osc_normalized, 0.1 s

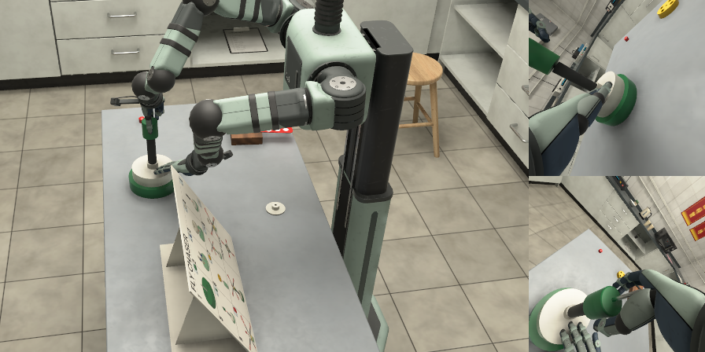R 475 -172 214, -1 0 -100, -24 -97 0, 56, tips 12 4 105, 20 73 105, 5 73 105, -8 34 53. L 401 -89 47, 5 -5 -100, -67 74 -7, 25, tips 47 -87 62, 23 -120 82, 4 -129 85, -15 -122 82. Base. Camera 547 1464 1292, -19 -77 -61, -98 21 4

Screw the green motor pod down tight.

[0.000, 0.000, 0.000, 0.000, 0.000, 0.000, -0.39, 0.000, 0.000, 0.000, 0.000, 0.000, 0.000, 0.000, 0.000, 0.000, 0.000, 0.000, 0.000, 0.000, 0.000, 0.000, 0.000, 0.000, 0.000, 0.75, 0.000, 0.000, 0.000, 0.000, 0.000, 0.000, 0.000, -0.002, -0.006, 0.000, 0.000, 0.000, 0.000, 0.000, 0.000]
